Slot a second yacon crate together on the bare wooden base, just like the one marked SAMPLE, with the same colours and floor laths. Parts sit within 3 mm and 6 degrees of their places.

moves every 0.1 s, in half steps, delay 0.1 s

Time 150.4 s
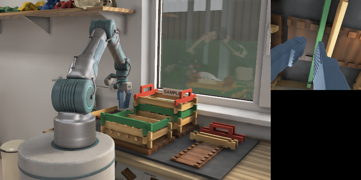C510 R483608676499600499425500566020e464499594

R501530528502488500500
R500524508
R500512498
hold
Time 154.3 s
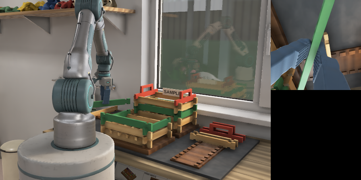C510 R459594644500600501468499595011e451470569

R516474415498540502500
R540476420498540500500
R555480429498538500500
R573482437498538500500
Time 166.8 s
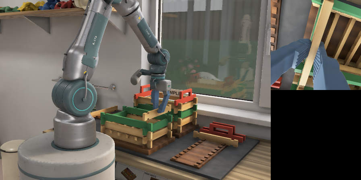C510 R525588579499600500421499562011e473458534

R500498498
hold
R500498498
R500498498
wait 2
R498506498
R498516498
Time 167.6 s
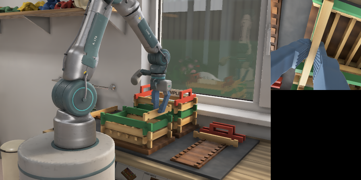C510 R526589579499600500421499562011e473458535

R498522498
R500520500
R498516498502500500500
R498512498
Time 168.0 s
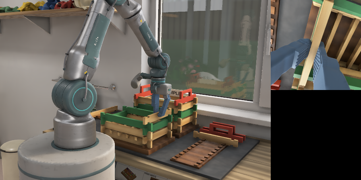C510 R526594579499600500421499562011e476460537

R498506498
hold
hold
hold
R498498500500500500510
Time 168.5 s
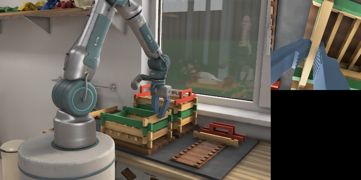C510 R526595579499600500421499562011e477460537

R496498500500500500509
R496498500
hold
hold
hold
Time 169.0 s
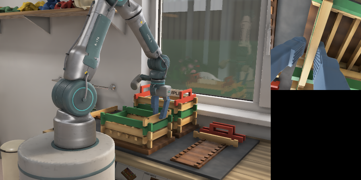C510 R525595579498600500421499562020e476460537

hold
R498468498
R500442498500498500500
R512434501500488498500
R528450501500478500500
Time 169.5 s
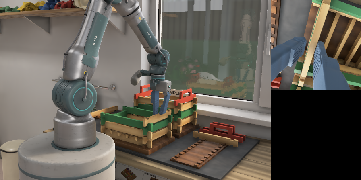C510 R526586579499600500419499559020e472458533

R544466504500470500500
R554476505500464500500
R560484505500462500500
R562492505500462500500
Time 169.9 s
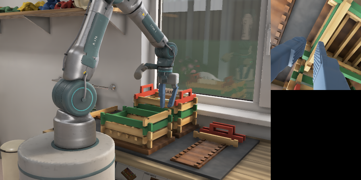C510 R535581580499600500409499541020e474458533

R564502505500462498500
R564508505500460498500
R562514505498462498500
R562516505498462498500
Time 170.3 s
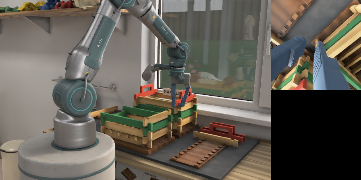C510 R550582582498600500401498511020e485464538

R560520505500462498500
R560522505502462498500
R560526505500462498500
R560528507500462498500
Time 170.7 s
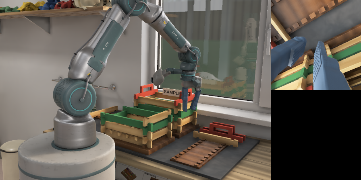C510 R563587583499600500402499483020e495470541

R560532505500462498500
R558532505500464498500
R558534505500462498500
R558536505500462498500
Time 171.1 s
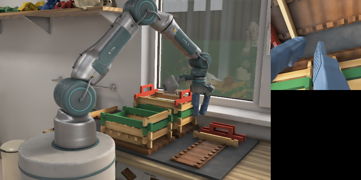C510 R575594585499600500410499456020e506479545

R560540505500462498500
R558540507500464498500
R554542507500464498500
R550542504500466498500
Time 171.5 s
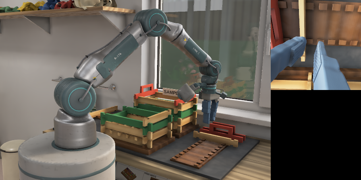C510 R588603586499600499425499434020e515490548

R542540502502470498500
R534538504502476498500
R518532503500486498500
R506524502
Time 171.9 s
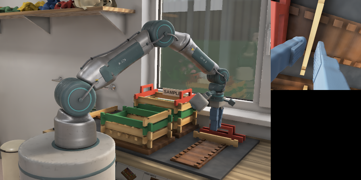C510 R595612587499600500438499422020e522499550

R498512500
hold
hold
hold
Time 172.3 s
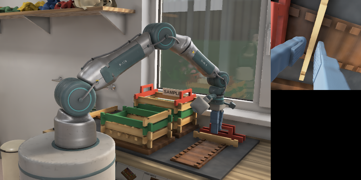C510 R595614587499600500438499422020e522500550

hold
hold
R496498500
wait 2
R498496500
hold
R498498500
R498510500
R498524500
R498538500
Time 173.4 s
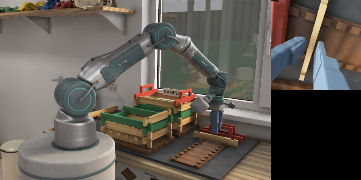C510 R595615587499600499438499422020e523501550

R498544500
R498534502
R500518502500500500500
R500504502
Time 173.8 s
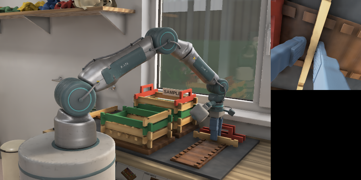C510 R595623587499600499438499422020e525505551

hold
hold
R498496500500500500480
hold
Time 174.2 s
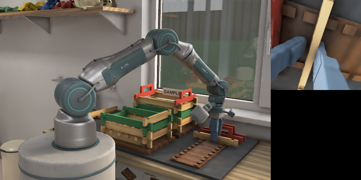C510 R595624587499600499438499422020e525505552

hold
hold
hold
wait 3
R498476500
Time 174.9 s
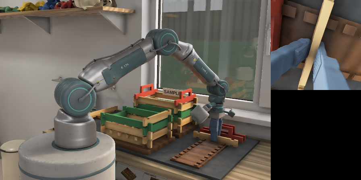C510 R595624587499600499438499422011e525505552

R494452498
R472428489500504500500
R447418480500508500500
R429412475500512500500
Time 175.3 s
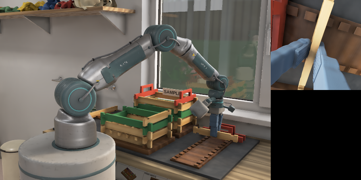C510 R592614586499600500437499423011e519495549

R423414474500516502500
R419420476500520502500
R417424478500522502500
R413428484500526502500
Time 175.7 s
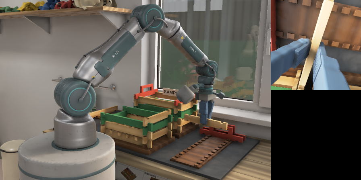C510 R577597581500600500428500431011e504477543

R408430492498532504500
R404438506498536504500
R403446522500538502500
R402458537500538502500
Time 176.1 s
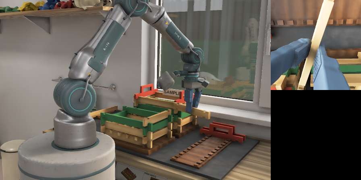C510 R558584580500600500414499449011e489465538

R402468547500538502500
R403480556500538502500
R403486560502540502500
R403492560502540502500
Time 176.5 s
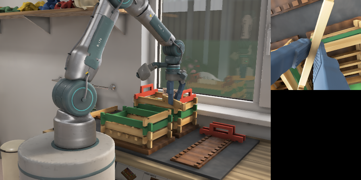C510 R539578590500600499403500475011e477461539

R401496557502540502500
R399502555502538502500
R399504551502538502500
R398506547502538502500
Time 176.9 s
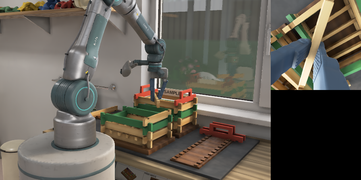C510 R521578601500600499400500500011e471459541

R396508543502540502500
R394510541502540502500
R394512537502540502500
R396514533502538502500
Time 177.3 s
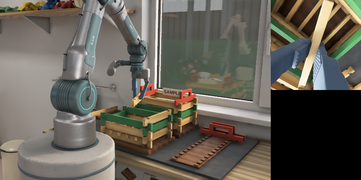C510 R498581611500600499405500531011e461458544

R403516529502538502500
R417518522502540502500
R435520517502538502500
R462524508500524502500
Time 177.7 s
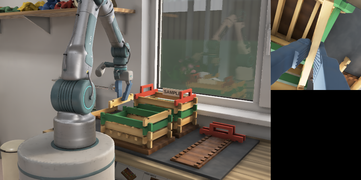C510 R479584617500600500417500556011e456459547

R486524503
R498516500
hold
hold
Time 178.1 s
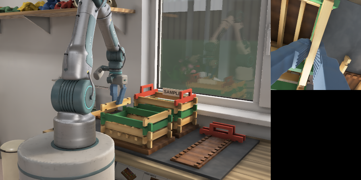C510 R476589618499600500421499562011e457460550

hold
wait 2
R500496496
R502496496
hold
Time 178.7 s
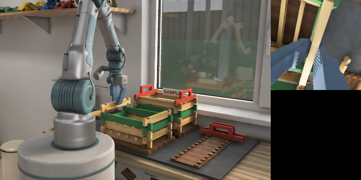C510 R476589618499600500421499562011e457460550

R500498496
hold
hold
R498506498502500500500
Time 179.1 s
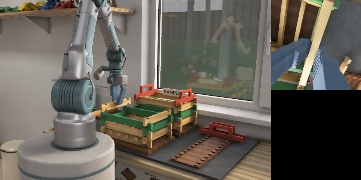C510 R476589617499600500421499562011e457460550

R498516496
R498522496
R500520496
R500516496
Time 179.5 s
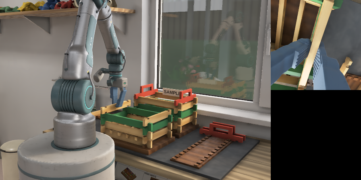C510 R476593617499600500421499562011e457461552

R500512496
R498506498
hold
hold
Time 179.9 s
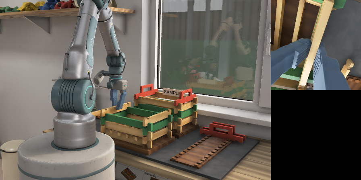C510 R476595617499600500421499562011e458462553

hold
R498498498500500500510
R498498500500500500509
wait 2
R498496496
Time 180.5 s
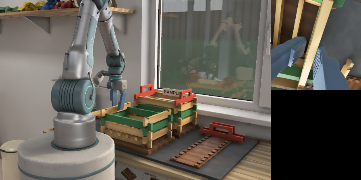C510 R476595618499600500421499561020e458462554

hold
hold
hold
R500470498
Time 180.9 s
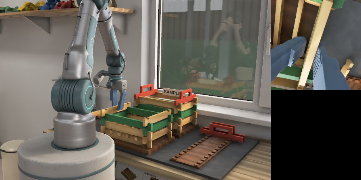C510 R476595617499600500421499562020e458462553

R500442502
R499440518
R498460540
R499482564
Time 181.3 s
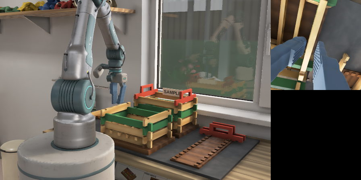C510 R476585622499600500421499562020e456460550

R500494578
R500508588
R500516594
R497526598
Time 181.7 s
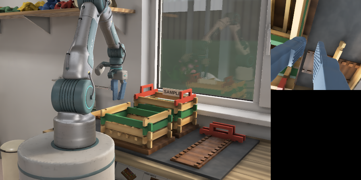C510 R476586640499600499421500562020e458467564

R499532598
R499540598
R499544598
R500548596
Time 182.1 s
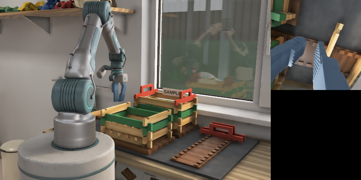C510 R476593658499600499421500562020e459477576

R500548592504502500500
R500548584
R500548576
R499548564
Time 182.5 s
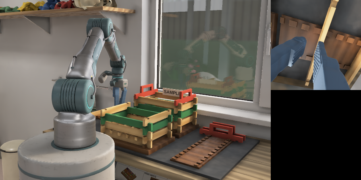C510 R476604677499600499422499562020e460494592

R500544550
R499534526
R500524508
R500512498
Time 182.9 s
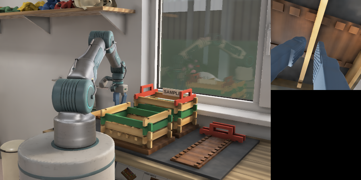C510 R476613686499600500422499562020e461508600

R500502496
hold
hold
hold
R500510498498500502500
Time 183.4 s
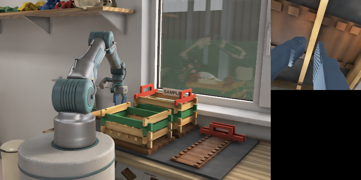C510 R476614686499600501422499562020e461508600

R500524496
R500540496
R498542496
R500532496
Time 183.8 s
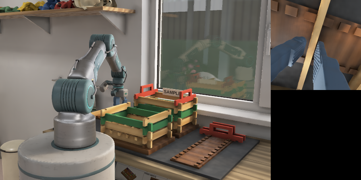C510 R476621686498600499422499562020e462512602

R502516496
R502502496
hold
hold
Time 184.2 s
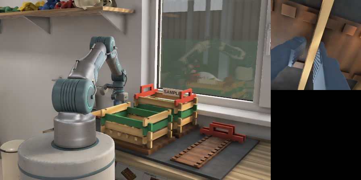C510 R476624685498600499422499562020e462514603

R498496498500498500480
hold
hold
hold
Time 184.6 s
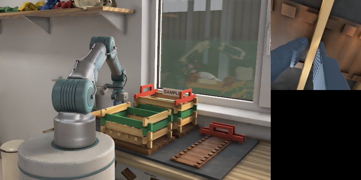C510 R476624685498600499421499562012e462514603

hold
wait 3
R500476496
R500454496
R496436490502504500500
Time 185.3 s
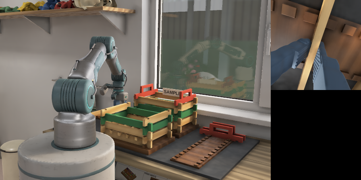C510 R476622685498600499421499562011e462511602

R491436478500508500500
R487432469500510500500
R486430461498512500500
R484428453498516500500
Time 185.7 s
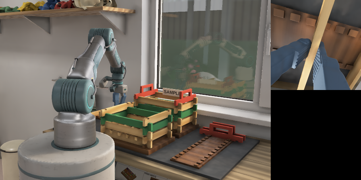C510 R474609681498600500425498566011e460499596

R482428447498518500500
R483428441500520500500
R483428437500522500500
R483430431498524500500
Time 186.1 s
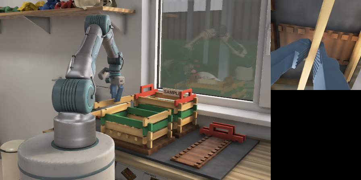C510 R471594671498600501435498576011e457484584

R485432427498526500500
R490434423498526500500
R492436422498528500500
R496442418498530500500
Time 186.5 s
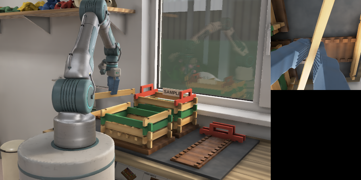C510 R469583658499600501448499585011e455474574

R502450416498532500500
R510456414498532500500
R514464413498534500500
R518472411498536500500
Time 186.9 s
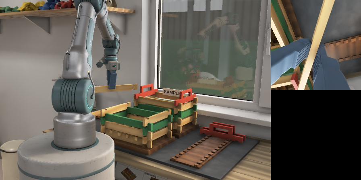C510 R469572641499600501468499595011e454463558

R520478411498536500500
R524484413498536500500
R528490415498538500500
R530496415498538500500
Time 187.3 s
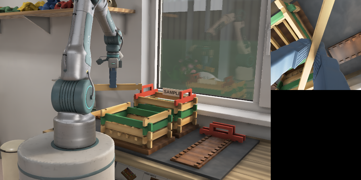C510 R474568622499600501497499600011e453456539

R530500417498538500500
R530506419498536500500
R530510421498536498500
R528514425498536498500
